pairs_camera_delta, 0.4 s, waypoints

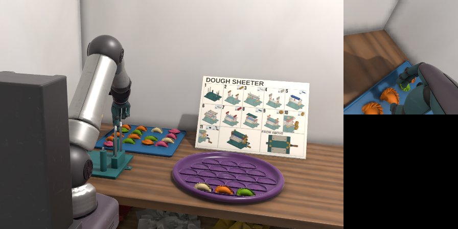R -229 48 1582, -3 96 28, -15 -28 95, 40, tips 15 19 124, 24 74 125, 6 75 125, -10 40 66, -22 39 60. Base. Camera 547, 3 -96 -28

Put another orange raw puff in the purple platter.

position x=+1 y=+27 z=+8 rotation rx=-0.1 ry=+0.0 rz=+0.0 grip=-1 thumb thumb_x=+0 thumb_y=+0 thumb_z=+0 index index_x=+0 index_y=+0 index_z=+0 middle middle_x=+0 middle_y=+1 middle_z=+0 ring ring_x=+0 ring_y=+0 ring_z=+0 little little_x=+0 little_y=+0 little_z=-1 | base forward=+0 left=+1 turn_left=+0.0
